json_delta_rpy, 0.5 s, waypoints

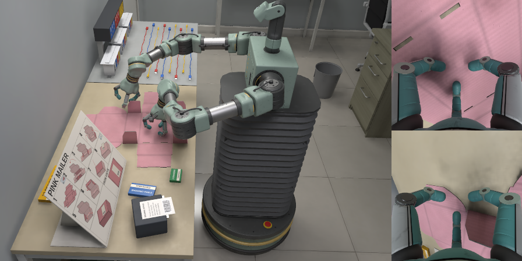R 695 -82 36, 35 -5 -94, -84 43 -33, 47, tips 0 -31 133, 27 16 133, -27 15 133. L 517 92 7, 26 1 -97, 96 6 26, 47, tips 0 32 132, 27 -16 132, -27 -16 132. Base. Camera 339 1412 1105, -1 -77 -64, -100 -2 3

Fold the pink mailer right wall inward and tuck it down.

{"right": {"position": {"x": -25.8, "y": -3.5, "z": 8.6}, "rotation": {"roll": -0.1, "pitch": 2.2, "yaw": 0.5}, "thumb": {"thumb_x": 0.0, "thumb_y": 0.1, "thumb_z": 0.0}, "index": {"index_x": 0.1, "index_y": 0.2, "index_z": 0.0}, "middle": {"middle_x": -0.1, "middle_y": 0.1, "middle_z": 0.1}}, "left": {"position": {"x": -1.4, "y": 0.6, "z": -15.4}, "rotation": {"roll": 0.3, "pitch": -0.1, "yaw": 0.1}, "grip": 0.41, "thumb": {"thumb_x": 0.0, "thumb_y": 0.1, "thumb_z": 0.7}, "index": {"index_x": 3.9, "index_y": -8.0, "index_z": 5.0}, "middle": {"middle_x": -6.9, "middle_y": -5.1, "middle_z": 6.0}}}
